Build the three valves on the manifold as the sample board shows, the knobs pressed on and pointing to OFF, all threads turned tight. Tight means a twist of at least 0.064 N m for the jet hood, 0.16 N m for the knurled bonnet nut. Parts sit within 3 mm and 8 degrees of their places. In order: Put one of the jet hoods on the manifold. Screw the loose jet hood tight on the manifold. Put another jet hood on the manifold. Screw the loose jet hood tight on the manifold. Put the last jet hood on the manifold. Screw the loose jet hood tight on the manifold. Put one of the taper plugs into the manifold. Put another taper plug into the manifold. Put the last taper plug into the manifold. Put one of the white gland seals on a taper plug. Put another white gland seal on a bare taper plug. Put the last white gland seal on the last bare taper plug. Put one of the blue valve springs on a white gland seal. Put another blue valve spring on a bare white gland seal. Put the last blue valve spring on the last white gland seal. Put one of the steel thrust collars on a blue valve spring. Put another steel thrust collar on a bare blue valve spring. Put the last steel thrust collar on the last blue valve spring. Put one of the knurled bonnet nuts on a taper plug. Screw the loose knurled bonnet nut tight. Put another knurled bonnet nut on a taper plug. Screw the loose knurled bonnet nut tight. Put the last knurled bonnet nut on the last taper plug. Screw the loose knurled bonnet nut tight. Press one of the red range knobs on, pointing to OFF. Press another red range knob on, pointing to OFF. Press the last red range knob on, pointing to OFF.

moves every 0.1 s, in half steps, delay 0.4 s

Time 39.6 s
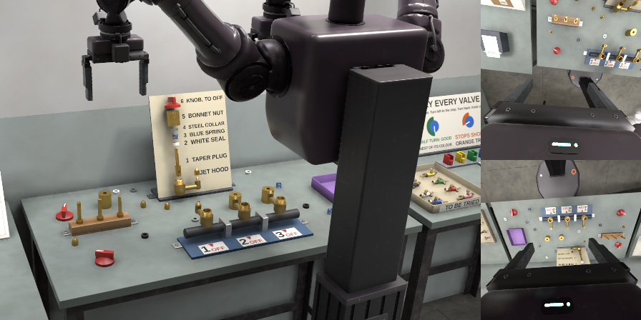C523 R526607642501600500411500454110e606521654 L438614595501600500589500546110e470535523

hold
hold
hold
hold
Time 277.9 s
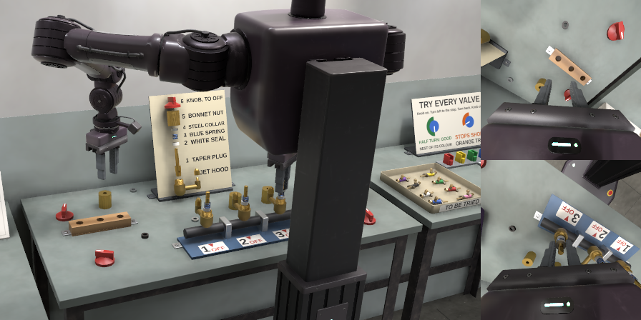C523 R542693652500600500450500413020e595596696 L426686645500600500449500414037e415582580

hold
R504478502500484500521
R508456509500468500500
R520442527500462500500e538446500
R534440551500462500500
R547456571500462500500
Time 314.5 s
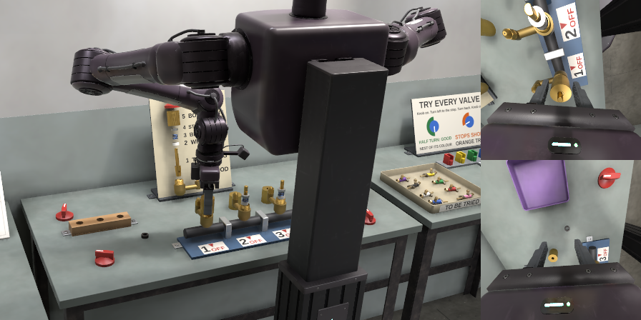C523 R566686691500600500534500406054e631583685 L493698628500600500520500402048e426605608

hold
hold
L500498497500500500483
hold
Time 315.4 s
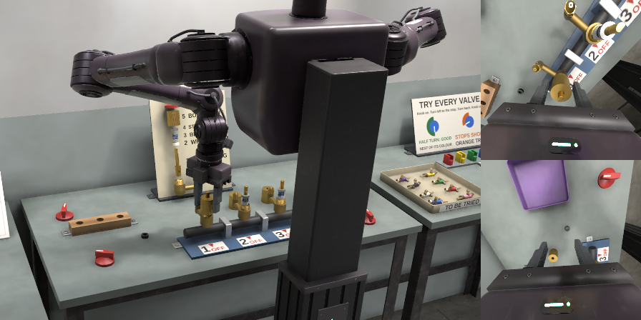C523 R566686691500600500534500406054e631583685 L493698628500600500582500443041e426606608

L499500499500544500500e500486508
L499500499500582500500
L499500499500600500500
L500500497500604500500
L500500497500604500500e502480514
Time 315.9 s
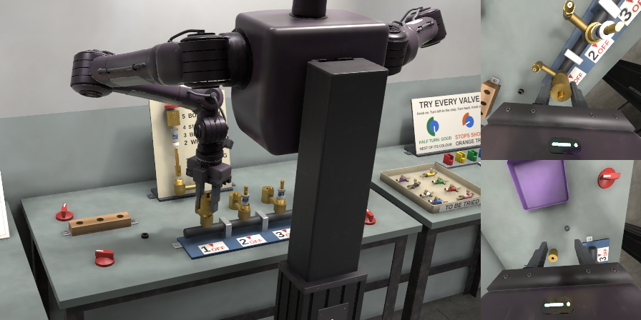C523 R566686691500600500534500406054e631583685 L493698628500600500581500441035e426606608

L500500497500604500500
L500500497500604500500
L500500497500604500500
L500500497500604500500e502478514
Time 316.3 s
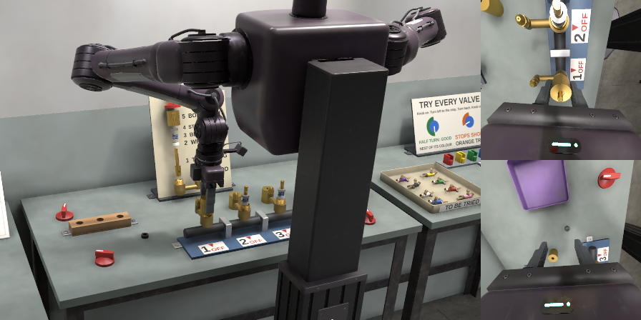C523 R566686691500600500534500406054e631583685 L493698628500600500524500403035e427602610

L500500497500604500500
L500498497500602500500
L500498497500602500500e504478513
L500498497500604500500
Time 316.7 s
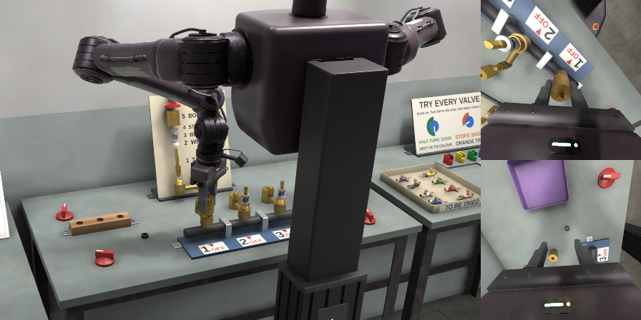C523 R566686691500600500534500406054e631583685 L493698628500600500448500415035e427599613

L499498496500604500500
L499498496500604500500e508474514
L499498496500604500500
L499498496500604500500
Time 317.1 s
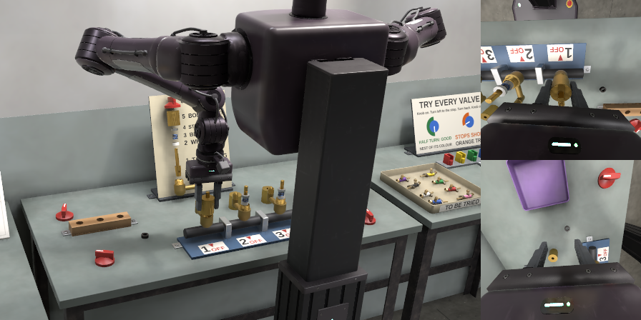C523 R566686691500600500534500406054e631583685 L493698628500600500403500476035e429594616

L499498496500604500500e500496500
L497498497500604500500
L497498497500602500500e499502496
L497498497500602500500
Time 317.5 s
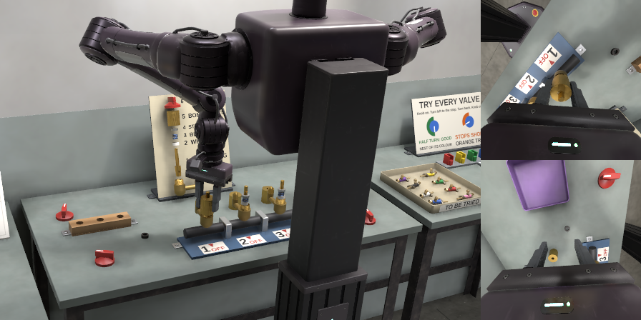C523 R566686691500600500534500406054e631583685 L493698628500600500420500560035e431588620

L497498497500604500500e500496500
L497498497500604500500e497504494
L497498497500604500500
L497498497500604500500
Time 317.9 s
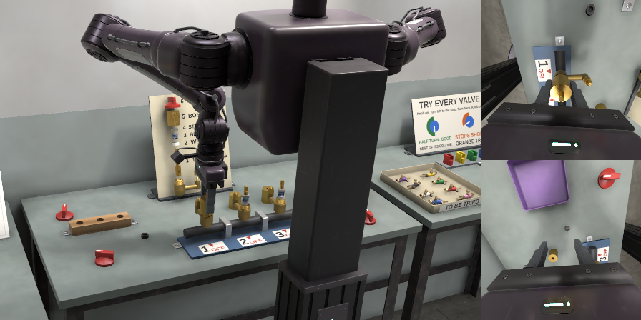C523 R566686691500600500534500406054e631583685 L493698628500600500477500597035e431588620

L497498497500596500513
L499498499500560500500
hold
hold
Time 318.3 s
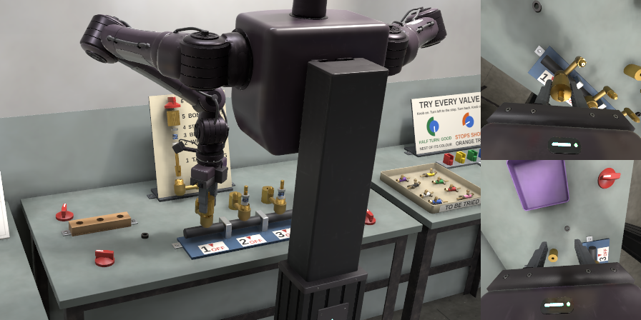C523 R566686691500600500534500406054e631583685 L493698628500600500552500585035e431588620

hold
hold
L500498497501456501500
L499498499500414500500
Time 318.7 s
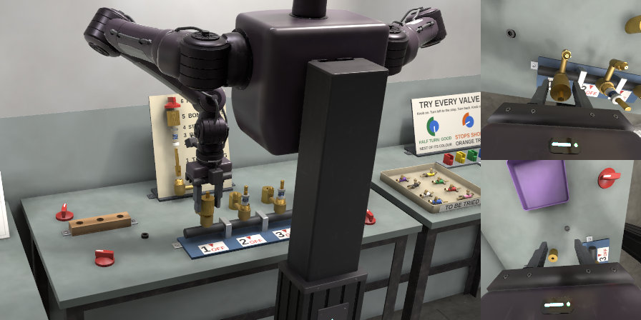C523 R566686691500600500534500406054e631583685 L493698628500600500585500553048e433585622

L500500497500398500500
L499500496500396500500
L500500497500396500500
L500500500500398500500
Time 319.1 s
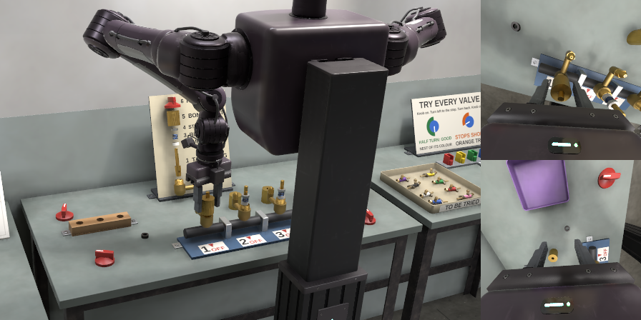C523 R566686691500600500534500406054e631583685 L493697628500600500571500571048e432586621

L499500499500398500500
L500500497501396501500e492518488
L500500497501396501500
L500500497500396500500
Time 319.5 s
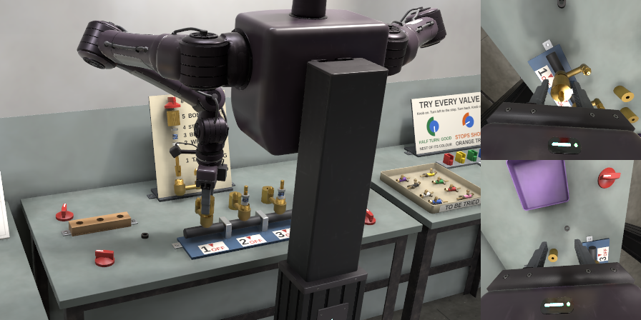C523 R566686691500600500534500406054e631583685 L493698628500600500500500600048e430591618

L500500497501396499500
L499500499500398500500e495514489
L500500497500398500500
L500498497500396500500
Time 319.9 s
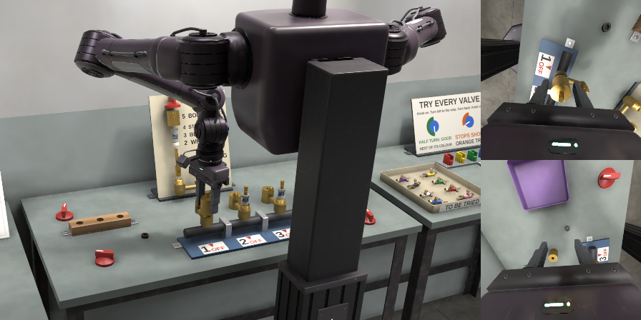C523 R566686691500600500534500406054e631583685 L493698628500600500429500571048e428596615

L501498499500396500500
L500500497500396500500
L500500497501396501500e499514493
L499500499501398501500
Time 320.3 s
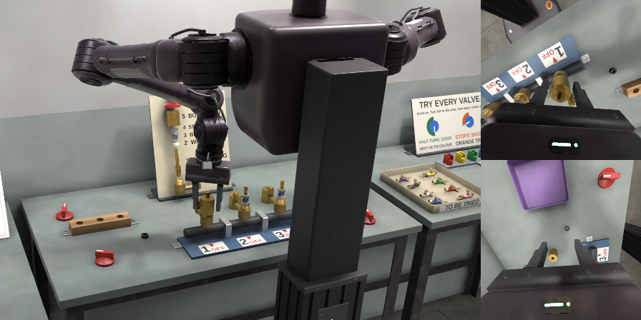C523 R566686691500600500534500406054e631583685 L493698628500600500400500500048e427600611

L501500499500398500500e501498504
L500500497500396500500e500492506
L500498497500396500500
L500500497500396500500e496500498
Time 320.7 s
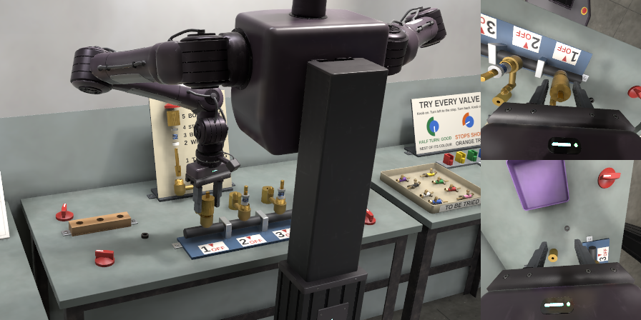C523 R566686691500600500534500406054e631583685 L493698628500600500430500429048e426604609

L500500497500396500500e500492506
L500498500500398500500
L500500497500398500500e500506497
L500500497500404500500e498494504
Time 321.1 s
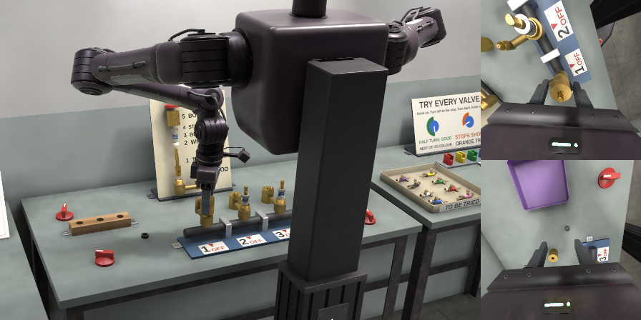C523 R566686691500600500534500406054e631583685 L493698628500600500501500400048e426605608

L500498497501440499500
L500498497500478500500
hold
L500500497500500500482
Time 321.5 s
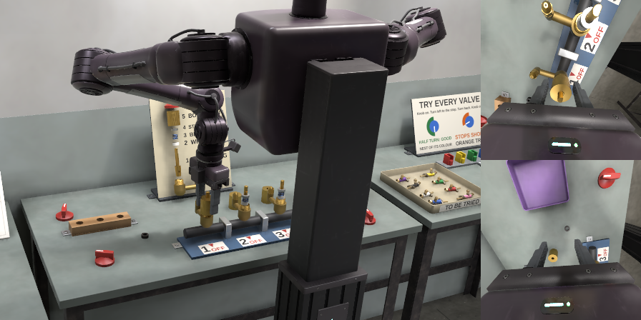C523 R566686691500600500534500406054e631583685 L493698628500600500570500429048e427605609

hold
hold
hold
hold
hold
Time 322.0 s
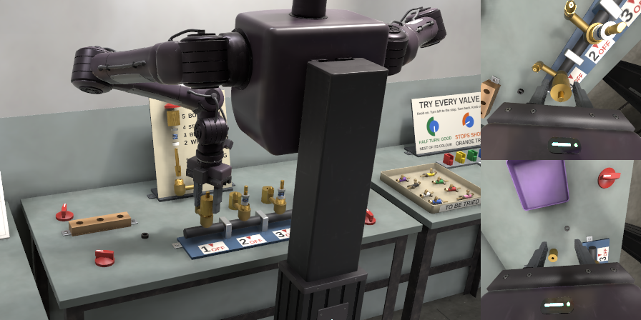C523 R566686691500600500534500406054e631583685 L493698628500600500582500443048e427604609

L499498499500508500500e501492504
L499498499500544500494e501488507
L499498499500582500500
L500498497500600500500e501480513
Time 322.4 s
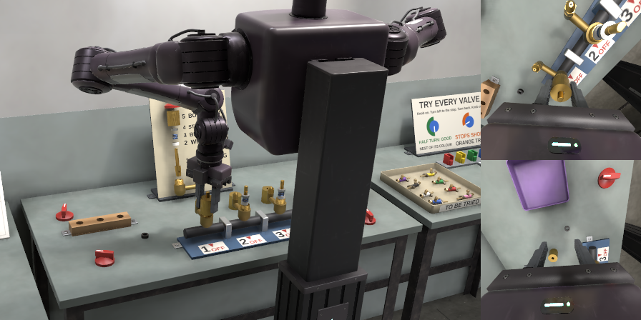C523 R566686691500600500534500406054e631583685 L493698628500600500582500443036e426604609

L500498497500604500500
L500498497500604500500
L500498497500604500500e505478514
L500498497500604500500
